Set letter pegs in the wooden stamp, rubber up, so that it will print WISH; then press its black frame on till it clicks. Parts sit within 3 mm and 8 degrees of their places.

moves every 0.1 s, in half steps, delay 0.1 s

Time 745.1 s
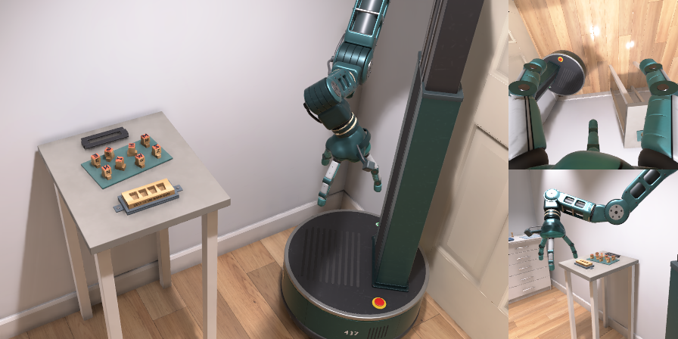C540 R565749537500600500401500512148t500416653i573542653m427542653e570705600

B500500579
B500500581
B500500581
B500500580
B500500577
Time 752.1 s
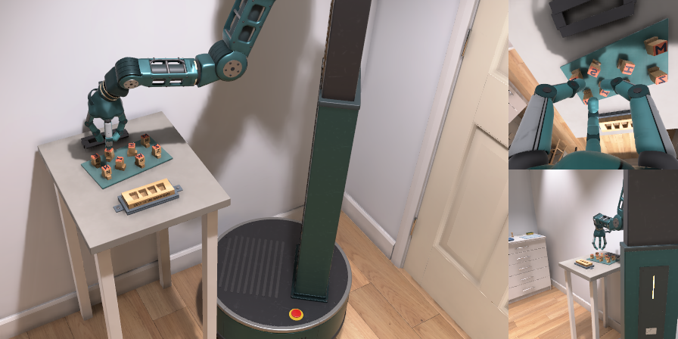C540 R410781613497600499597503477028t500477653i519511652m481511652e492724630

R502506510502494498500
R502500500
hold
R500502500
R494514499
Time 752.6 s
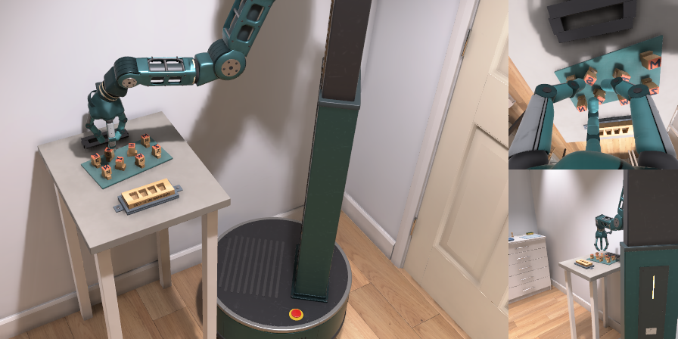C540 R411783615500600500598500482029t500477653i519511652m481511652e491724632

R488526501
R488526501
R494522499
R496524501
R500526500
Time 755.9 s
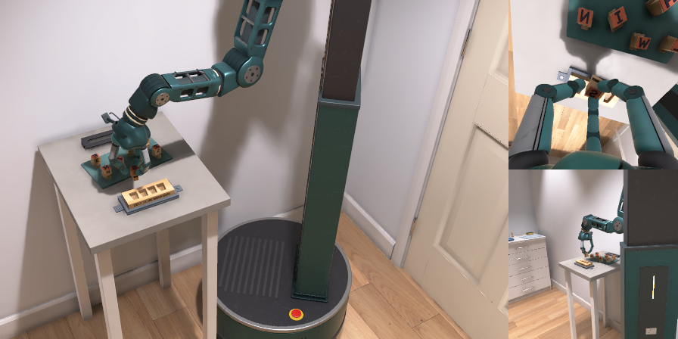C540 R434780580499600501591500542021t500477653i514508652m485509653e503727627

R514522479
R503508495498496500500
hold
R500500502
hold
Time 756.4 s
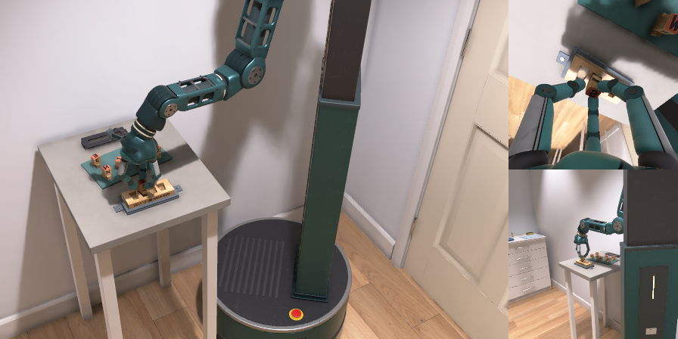C540 R438785574499600500586500551021t500477653i514508652m485509653e504727626

R500502502495502497500
R498504502493502495500
R498504502495500495500
R498506502
R500510502
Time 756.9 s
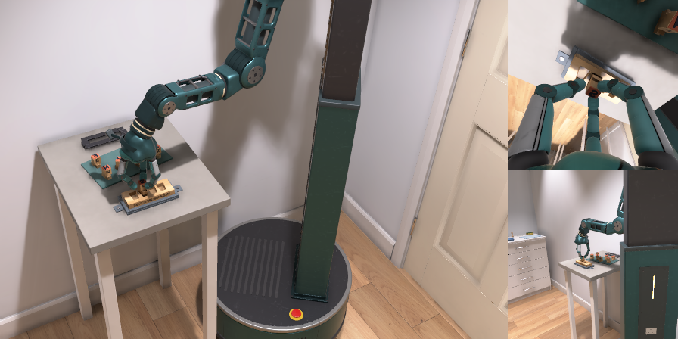C540 R438785575502600497586500551021t500477653i514508652m485509653e504727627

R500510500
R502510500
R500510500
R500512500
R500510500
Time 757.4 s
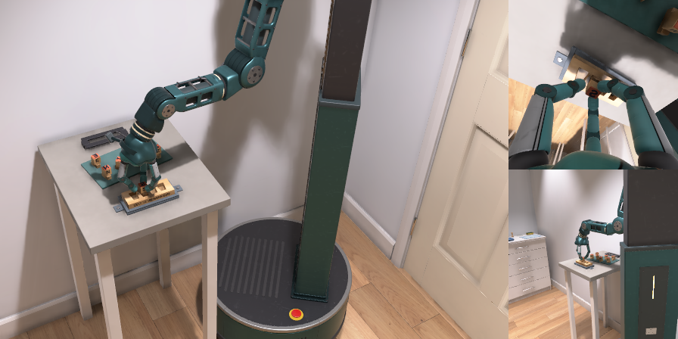C540 R438788575502600497586499551021t500477653i514508652m485509653e504727627

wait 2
R500500500
hold
Ri499500500m501499500
Rm501500500
R500498500t500499500i500500499m499500500
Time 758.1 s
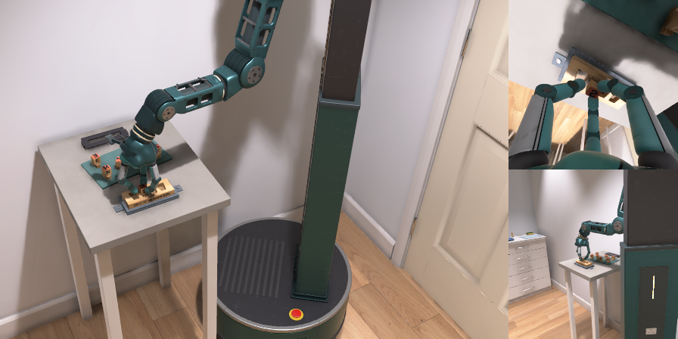C540 R438789575502600497586499551022t500477653i515508652m485509653e503727627

Rt500498500i500500499
R500498500t500497500i501501499m499501499
R500496500t500499500i501501500
Rt500501500
R500496500
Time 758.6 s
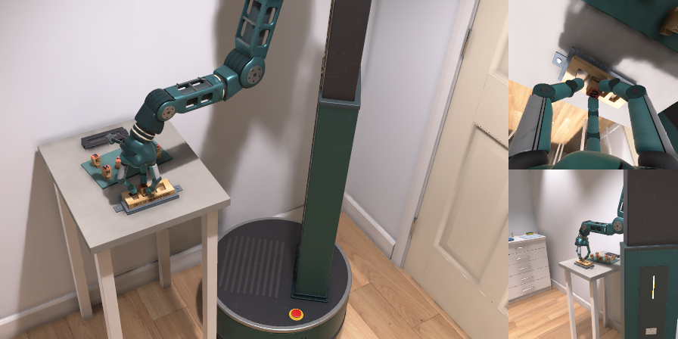C540 R438789575502600497586499551027t500475653i517510652m483510653e504727627

R500490502
R497472505500506500500i501501500m499501500
R493460514500516500500t500501500i503502500m498501500
R478466531502536502500
R466480550502556500500
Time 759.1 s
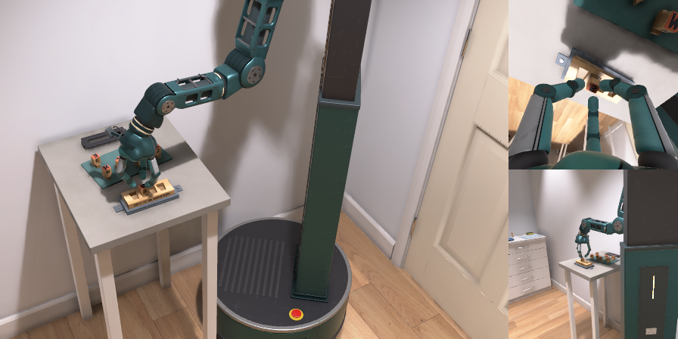C540 R438783576502600497589500546027t500476653i518510652m482511652e504727627

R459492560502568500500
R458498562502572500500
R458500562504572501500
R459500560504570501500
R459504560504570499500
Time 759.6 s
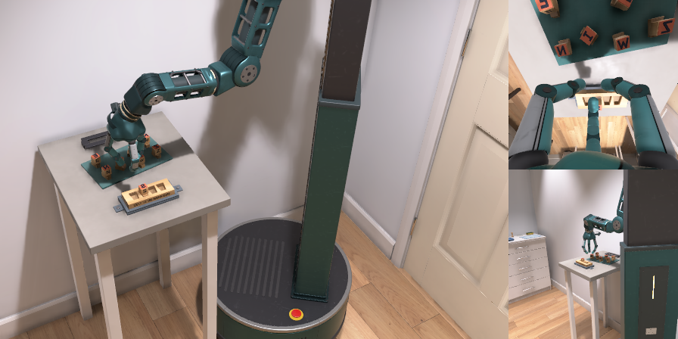C540 R427781591500600498599499488029t500477653i520511652m481511653e500726627

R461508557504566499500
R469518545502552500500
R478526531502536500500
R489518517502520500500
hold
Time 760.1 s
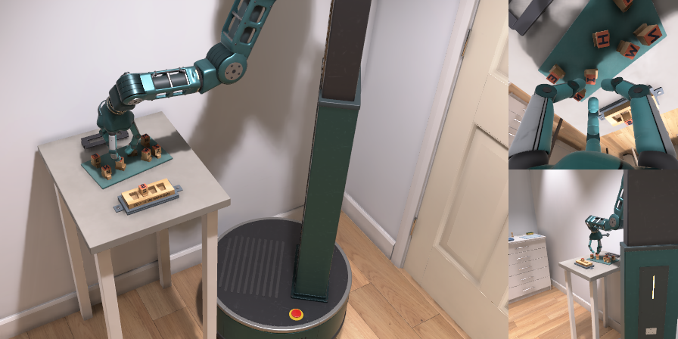C540 R419785604500600499580499440029t500477653i520511652m481511653e491723625

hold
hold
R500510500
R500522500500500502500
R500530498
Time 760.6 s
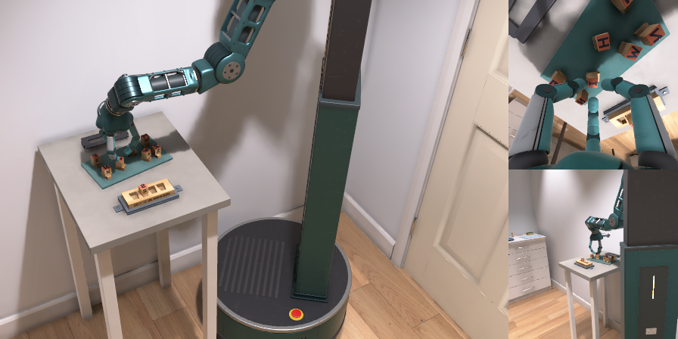C540 R418786605500600500578500437029t500477653i520511652m481511653e490722625

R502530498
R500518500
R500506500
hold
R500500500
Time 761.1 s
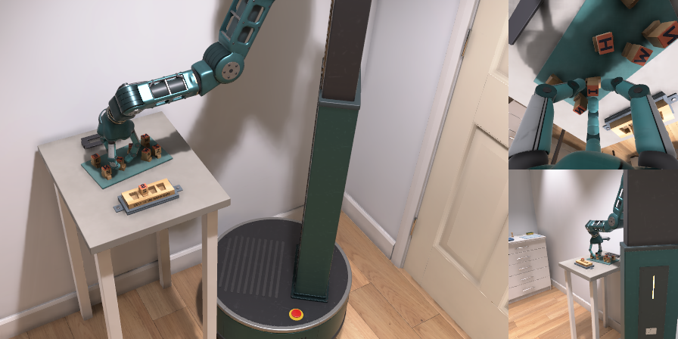C540 R418791605499600500578500437029t500477653i520511652m481511653e490722624

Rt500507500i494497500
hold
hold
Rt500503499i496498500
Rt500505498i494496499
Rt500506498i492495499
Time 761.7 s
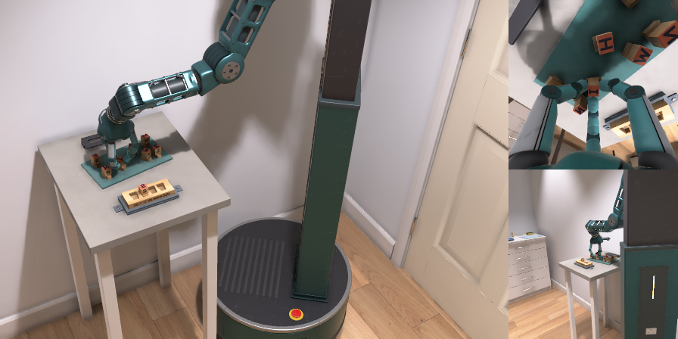C540 R418791605499600500578500437023t500482653i516509653m481511653e490722624

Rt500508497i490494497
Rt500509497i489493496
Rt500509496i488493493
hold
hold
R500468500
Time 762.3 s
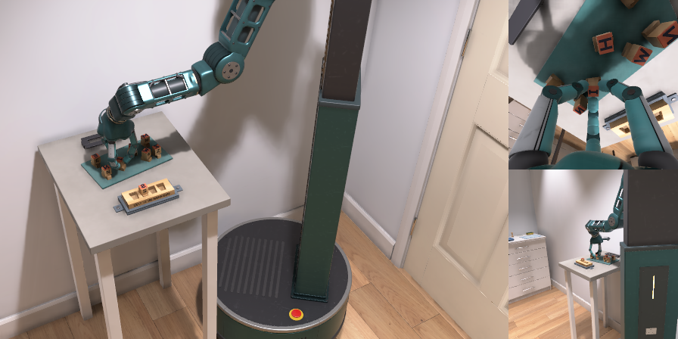C540 R418791605499600500578500437021t500483653i515509654m481511653e490722624

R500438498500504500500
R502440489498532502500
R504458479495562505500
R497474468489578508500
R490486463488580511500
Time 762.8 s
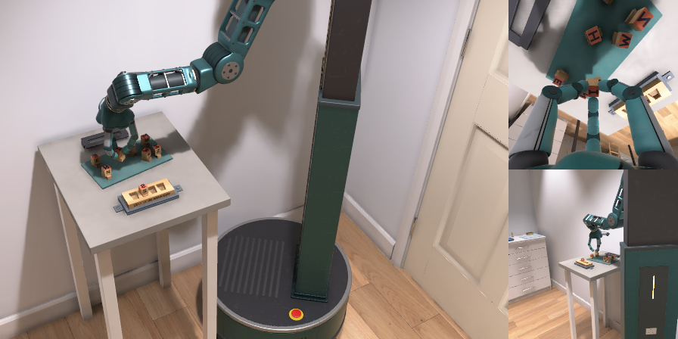C540 R418780602497600498562501421021t500483653i515509654m481511653e488721622

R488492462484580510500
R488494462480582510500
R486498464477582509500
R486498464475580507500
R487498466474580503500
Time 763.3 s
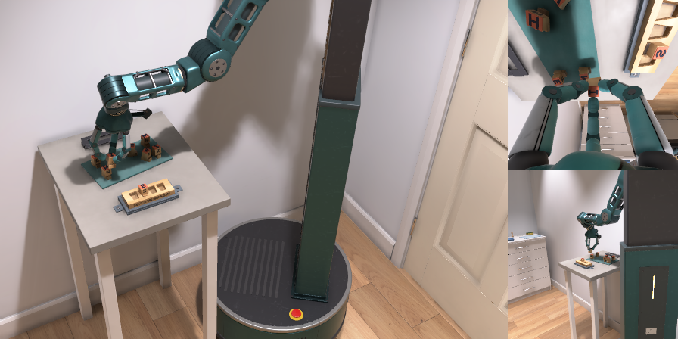C540 R415778592482598490492488401021t500483653i515509654m481511653e480715615

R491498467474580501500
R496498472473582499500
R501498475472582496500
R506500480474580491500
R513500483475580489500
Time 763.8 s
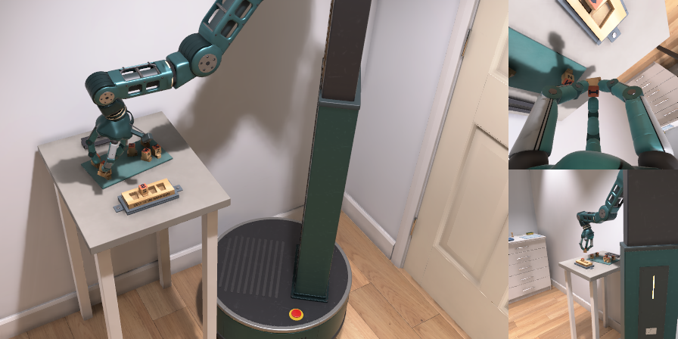C540 R413778583471594484428468438021t500483653i515509654m481511653e475711614

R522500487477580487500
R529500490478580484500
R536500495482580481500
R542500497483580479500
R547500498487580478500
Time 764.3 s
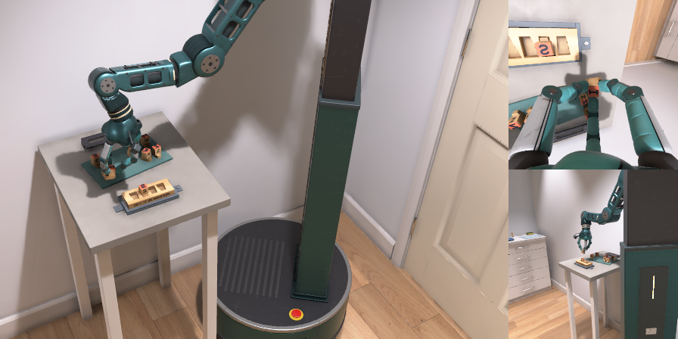C540 R420778580472595488404473510021t500483653i515509654m481511653e478715619

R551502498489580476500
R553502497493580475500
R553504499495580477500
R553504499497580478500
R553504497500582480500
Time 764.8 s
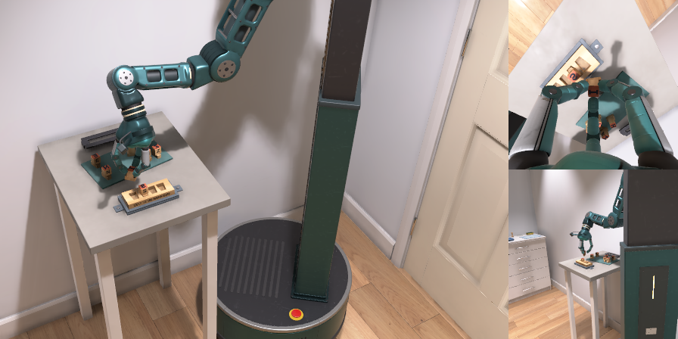C540 R435778580488599496439496579021t500483653i515509654m481511653e491723626

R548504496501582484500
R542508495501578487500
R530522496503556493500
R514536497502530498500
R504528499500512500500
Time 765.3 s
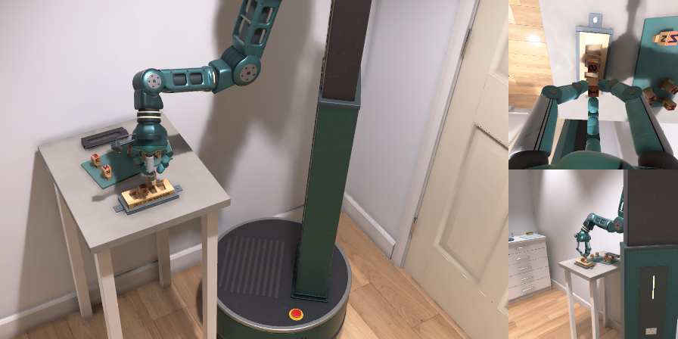C540 R445781579499600501495499600021t500483653i515509654m481511653e501727629

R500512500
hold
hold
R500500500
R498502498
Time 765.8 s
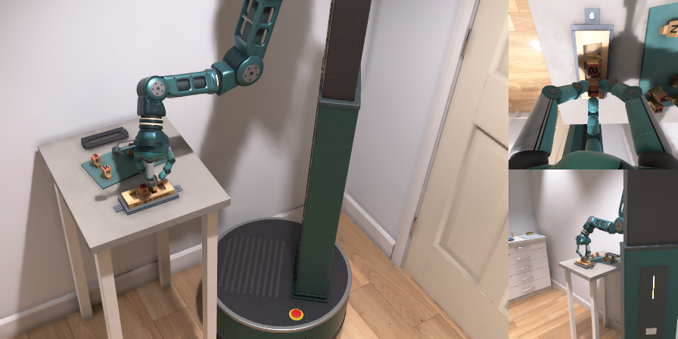C540 R446784578499600501501499600021t500483653i515509654m481511653e503727630

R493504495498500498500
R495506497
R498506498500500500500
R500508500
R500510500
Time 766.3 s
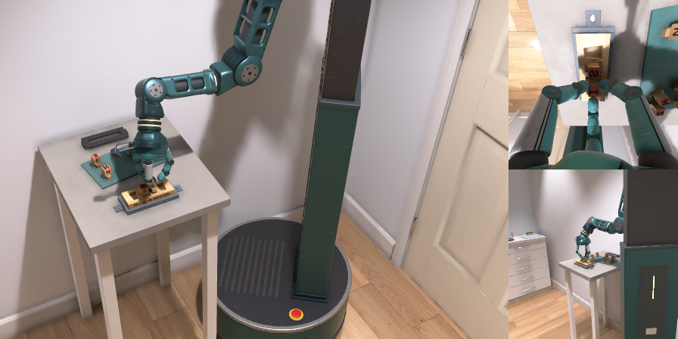C540 R445786578500600500501500600021t500483653i515509654m481511653e502727629

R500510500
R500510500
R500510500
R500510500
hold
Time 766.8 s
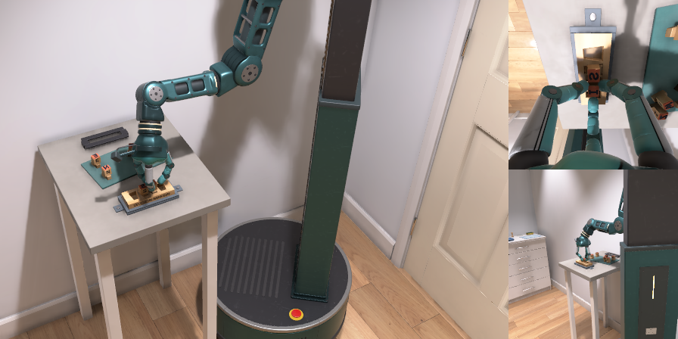C540 R445788578500600501501499600021t500483653i515509654m481511653e502727629

hold
hold
Rt500501500i499500500
R500498500t500501500
Rt500499500i501500500m499501500
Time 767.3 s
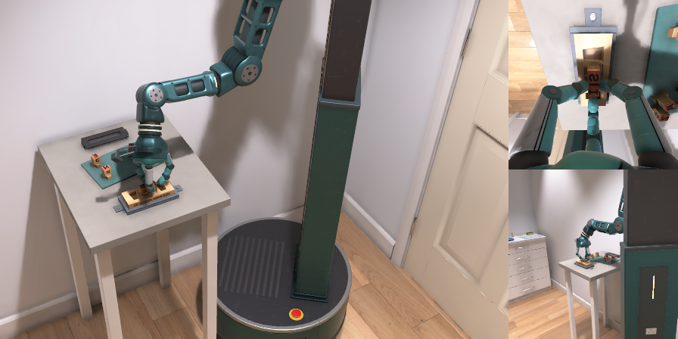C540 R445789578499600501501499600021t500483653i515509654m481511653e501727629

R500498500t500499499i501500499m498501500
R500496500t500498499i501501499m497502500
Rt500497499i502501499m497502500
R500496500t500496500i503502500
R498490502t500496500i504502500m499500500
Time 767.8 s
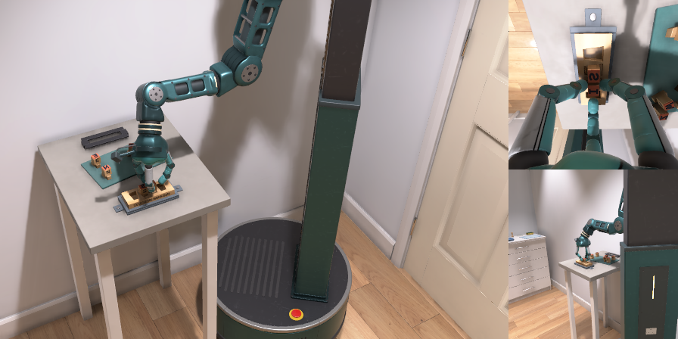C540 R445788578499600501501499600028t500480653i518510653m478513653e502727629

R494472511t500498500i502501500m502499500
R487456527i501500499m503498500
R472466561500496500500
R458484593500494498500
R449496609500494498500
